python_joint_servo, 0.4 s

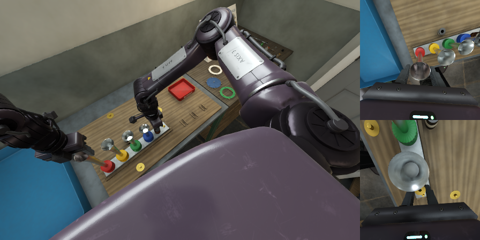R joints 92 21 -128 92 -52 1 -109, 461 -113 99, 0 0 -100, 100 -1 0, 28. L joints 109 45 -116 118 -74 6 146, 418 184 262, 0 0 -100, -24 -97 0, 51. Torso joints 908. Camera 113 -36 752, 41 -28 -87, -55 -83 0
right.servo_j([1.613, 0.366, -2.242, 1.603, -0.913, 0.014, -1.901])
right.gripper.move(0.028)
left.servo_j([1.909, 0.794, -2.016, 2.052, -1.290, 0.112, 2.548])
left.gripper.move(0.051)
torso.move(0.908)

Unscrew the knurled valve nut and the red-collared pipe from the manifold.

right.servo_j([1.606, 0.395, -2.233, 1.611, -0.894, 0.015, -2.373])
right.gripper.move(0.043)
left.servo_j([1.877, 0.803, -1.979, 2.048, -1.313, 0.102, 2.919])
left.gripper.move(0.062)
